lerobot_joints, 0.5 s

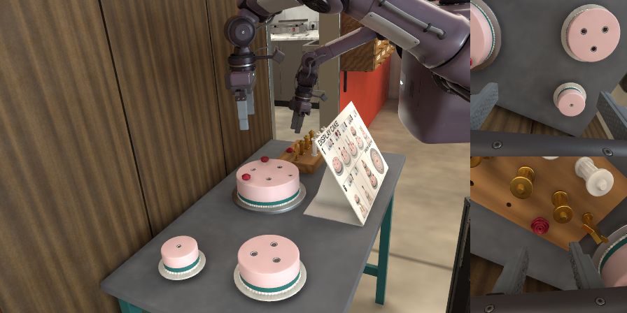R joints 38 93 -62 84 -52 11 66, 406 -581 152, 25 9 -97, -32 95 0, 44. L joints 125 4 -113 77 -78 38 160, 512 -8 400, 0 0 -100, 0 100 0, 110. Torso joints 836. Base. Camera 372 892 696, 18 -90 -40, -98 -16 -10
{"right_j1.pos": 37.8, "right_j2.pos": 93.1, "right_j3.pos": -62.0, "right_j4.pos": 84.2, "right_j5.pos": -52.3, "right_j6.pos": 11.2, "right_j7.pos": 66.0, "right_grip.pos": 40, "left_j1.pos": 124.7, "left_j2.pos": 3.7, "left_j3.pos": -113.2, "left_j4.pos": 77.3, "left_j5.pos": -78.3, "left_j6.pos": 38.1, "left_j7.pos": 160.4, "left_grip.pos": 100, "t1.pos": 836.3, "forward.pos": 0.0, "left.pos": 0.0, "turn_left.pos": 0.0}

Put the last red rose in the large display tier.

{"right_j1.pos": 37.0, "right_j2.pos": 93.6, "right_j3.pos": -62.5, "right_j4.pos": 81.2, "right_j5.pos": -51.6, "right_j6.pos": 13.9, "right_j7.pos": 62.8, "right_grip.pos": 40, "left_j1.pos": 124.7, "left_j2.pos": 3.8, "left_j3.pos": -113.2, "left_j4.pos": 77.3, "left_j5.pos": -78.3, "left_j6.pos": 38.1, "left_j7.pos": 160.3, "left_grip.pos": 100, "t1.pos": 836.3, "forward.pos": -0.1, "left.pos": 0.0, "turn_left.pos": 0.0}
